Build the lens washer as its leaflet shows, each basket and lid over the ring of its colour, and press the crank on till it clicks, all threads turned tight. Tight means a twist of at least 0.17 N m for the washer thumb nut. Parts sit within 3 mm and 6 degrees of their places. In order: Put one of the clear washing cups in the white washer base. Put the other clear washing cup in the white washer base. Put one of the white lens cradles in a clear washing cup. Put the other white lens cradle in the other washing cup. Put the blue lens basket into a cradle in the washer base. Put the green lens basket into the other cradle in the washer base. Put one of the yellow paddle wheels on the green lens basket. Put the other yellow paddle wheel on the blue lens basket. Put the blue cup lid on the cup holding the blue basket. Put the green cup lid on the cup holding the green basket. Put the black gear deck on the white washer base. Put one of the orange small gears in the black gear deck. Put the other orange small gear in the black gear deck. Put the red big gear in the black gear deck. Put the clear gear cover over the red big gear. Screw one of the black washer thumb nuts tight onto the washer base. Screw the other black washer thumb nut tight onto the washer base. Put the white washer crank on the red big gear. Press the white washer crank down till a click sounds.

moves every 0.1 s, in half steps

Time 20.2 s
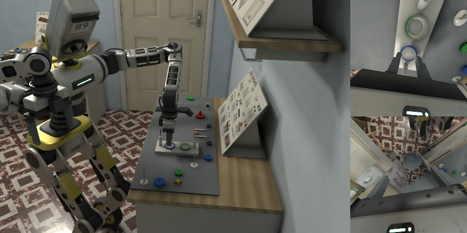C530 R415617429500600500549500587110e346578411 L498683514500600500491500400039e500603582

hold
hold
hold
L500498500
L500488500
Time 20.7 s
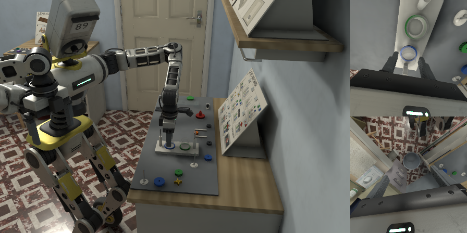C530 R415617429500600500549500587110e346578411 L498683514500600500491500400054e500603582

L503472497
L512452487
L525440474500500500467
L544452451
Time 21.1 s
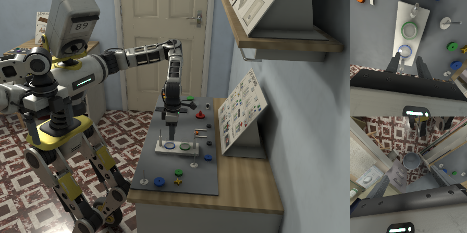C530 R415617429500600500549500587110e346578411 L502672510500600500491500400027e500599581

L562472432
L570486423
L572492422
L564498431
